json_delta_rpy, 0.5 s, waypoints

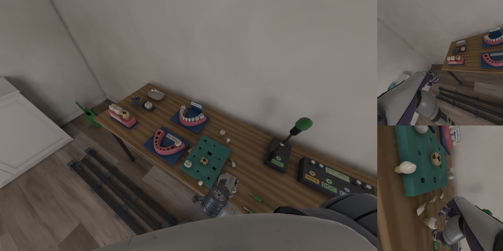R 267 -255 56, -20 -59 -79, 95 -31 -1, 22, tips 15 21 124, 15 72 126, 6 43 74, -10 40 66, -22 39 60. L 372 456 498, 0 0 -100, -100 0 0, 96, tips 15 12 123, 21 -106 124, 4 -106 125, -13 -107 122, -28 -104 102. Base. Head -11 50. Camera 126 -15 744, 64 -12 -76, -19 -98 0

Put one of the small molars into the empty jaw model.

{"right": {"position": {"x": -1.5, "y": -6.4, "z": -16.7}, "rotation": {"roll": 0.0, "pitch": 0.2, "yaw": 0.1}, "thumb": {"thumb_x": -0.1, "thumb_y": -0.1, "thumb_z": 0.3}, "index": {"index_x": -0.1, "index_y": 0.0, "index_z": 0.0}, "middle": {"middle_x": 0.0, "middle_y": 0.1, "middle_z": 0.2}, "ring": {"ring_x": -0.1, "ring_y": 0.2, "ring_z": -0.4}, "little": {"little_x": 0.2, "little_y": 0.0, "little_z": 0.1}}, "left": {"position": {"x": 0.2, "y": 0.5, "z": -0.4}}, "base": {"forward": -0.1, "left": 0.0, "turn_left": 0.0}, "head": {"pan": 0.1, "tilt": 0.0}}
